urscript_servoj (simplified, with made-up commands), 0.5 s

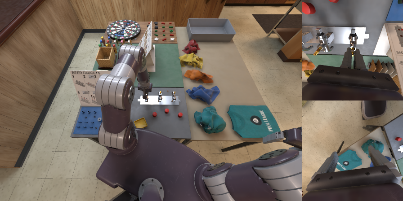R joints 43 24 -3 118 0 41 -43, 323 -433 360, 0 0 -100, 0 100 0, 94. L joints 13 32 52 77 -3 7 4, 461 283 137, 19 5 -98, -24 97 0, 13. Torso joints 915. Base. Head 25 60. Camera 3 27 918, 45 21 -87, 42 -91 0
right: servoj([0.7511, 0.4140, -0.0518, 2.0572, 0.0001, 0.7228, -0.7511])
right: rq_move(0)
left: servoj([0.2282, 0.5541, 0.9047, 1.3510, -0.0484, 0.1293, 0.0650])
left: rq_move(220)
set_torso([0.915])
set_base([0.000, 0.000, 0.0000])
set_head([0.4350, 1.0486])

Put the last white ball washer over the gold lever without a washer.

left: servoj([0.2305, 0.6857, 0.7999, 1.2466, -0.0082, 0.3553, 0.0227])
left: rq_move(231)
set_base([0.000, 0.000, -0.0002])
